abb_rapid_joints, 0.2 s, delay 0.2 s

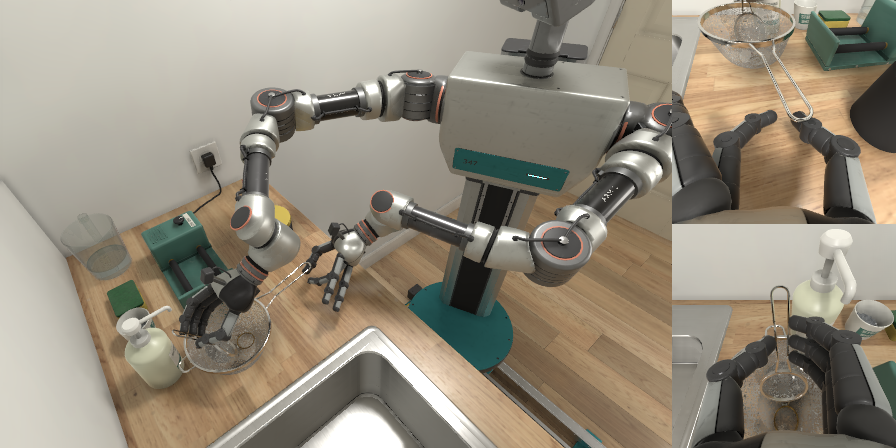R joints 96 51 -105 83 -145 55 -13, 784 -446 121, 79 -35 -50, -38 -92 5, 12, tips 0 -18 145, 23 14 146, 0 12 146, -23 11 146. L joints 73 -17 -88 78 -163 60 -22, 526 -344 69, 67 -57 -47, -65 -76 0, 14, tips 0 17 145, 23 -102 129, 0 -15 147, -23 -103 129. Torso joints 719. Base. Camera 996 -1 769, -63 -36 -68, -45 89 -5
T_ROB_R: MoveAbsJ [96.2,50.5,-105.3,82.9,-145.1,55.3,-12.7], vmax, fine, tool0;
T_ROB_R: g_MoveTo 12.2;
T_ROB_R: Set_thumb [0.0,-17.6,144.8];
T_ROB_R: Set_index [23.0,13.6,146.1];
T_ROB_R: Set_middle [0.0,12.3,145.8];
T_ROB_R: Set_ring [-23.0,11.1,146.0];
T_ROB_L: MoveAbsJ [72.6,-17.3,-88.3,77.7,-162.9,60.4,-21.8], vmax, fine, tool0;
T_ROB_L: g_MoveTo 14.4;
T_ROB_L: Set_thumb [0.0,16.8,145.0];
T_ROB_L: Set_index [23.0,-102.3,129.4];
T_ROB_L: Set_middle [0.0,-15.3,146.7];
T_ROB_L: Set_ring [-23.0,-103.0,128.8];
Set_torso [719.1];
Set_base [0.0,0.0,0.0];

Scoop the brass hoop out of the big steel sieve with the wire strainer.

T_ROB_R: MoveAbsJ [96.8,50.2,-105.3,80.8,-140.3,54.1,-17.1], vmax, fine, tool0;
T_ROB_R: g_MoveTo 0.0;
T_ROB_R: Set_thumb [0.0,4.4,134.8];
T_ROB_R: Set_index [23.0,2.6,141.1];
T_ROB_R: Set_middle [0.0,-0.7,139.8];
T_ROB_R: Set_ring [-23.0,-0.9,141.0];
T_ROB_L: MoveAbsJ [72.5,-17.1,-88.4,78.4,-163.0,60.9,-21.6], vmax, fine, tool0;
T_ROB_L: g_MoveTo 14.2;
T_ROB_L: Set_thumb [0.0,16.9,145.1];
T_ROB_L: Set_index [23.0,-102.8,129.4];
T_ROB_L: Set_middle [0.0,-15.7,146.7];
T_ROB_L: Set_ring [-23.0,-102.9,128.9];
Set_base [-0.1,-0.1,0.0];
